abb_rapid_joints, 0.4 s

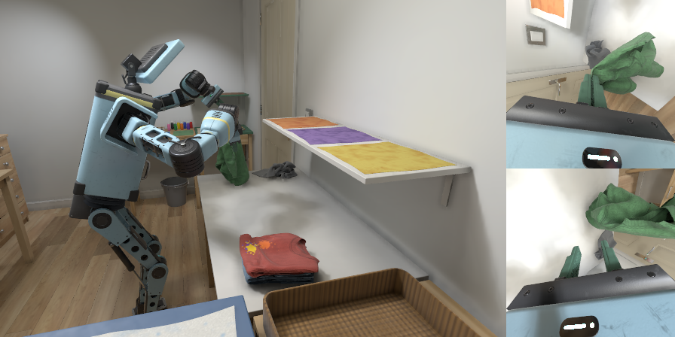R joints 77 69 -41 122 -83 73 -124, 453 -254 274, 30 54 -79, 6 81 58, 38. L joints 119 9 -70 103 57 -101 -14, 507 -42 409, 70 -12 -70, -69 12 -71, 2. Torso joints 455. Base. Camera -20 -1428 598, 41 85 -33, 90 -44 -1
T_ROB_R: MoveAbsJ [76.6,69.4,-41.5,121.6,-82.6,72.9,-123.6], vmax, fine, tool0;
T_ROB_R: g_MoveTo 38.1;
T_ROB_L: MoveAbsJ [119.4,8.8,-70.5,103.5,57.5,-101.4,-13.9], vmax, fine, tool0;
T_ROB_L: g_MoveTo 2.1;
Set_torso [455.5];
Set_base [0.0,0.0,0.0];

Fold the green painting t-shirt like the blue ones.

T_ROB_R: MoveAbsJ [73.2,70.0,-41.2,119.7,-79.8,67.7,-113.8], vmax, fine, tool0;
T_ROB_R: g_MoveTo 35.1;
T_ROB_L: MoveAbsJ [119.4,8.9,-70.5,103.5,57.5,-101.4,-13.9], vmax, fine, tool0;
T_ROB_L: g_MoveTo 3.8;
Set_base [0.0,-0.2,0.0];
